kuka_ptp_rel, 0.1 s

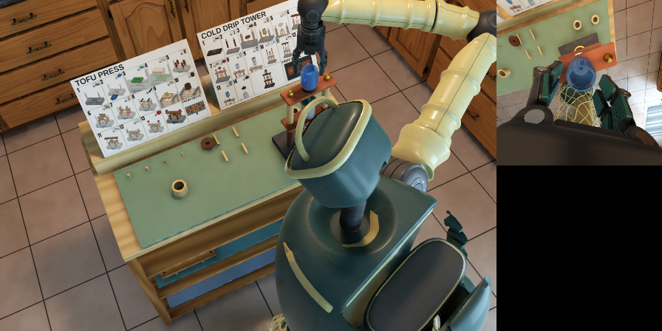R joints 154 79 39 123 106 95 -87, 538 -448 415, 0 1 -100, -80 -61 -1, 65. Torso joints 731. Base. Camera -193 465 1627, 42 -36 -83, -71 -70 -6

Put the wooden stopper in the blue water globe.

PTP_REL {A1 -0.34, A2 -1.54, A3 0.46, A4 -0.69, A5 1.10, A6 -0.68, A7 -0.80}
GRIP(59.9)
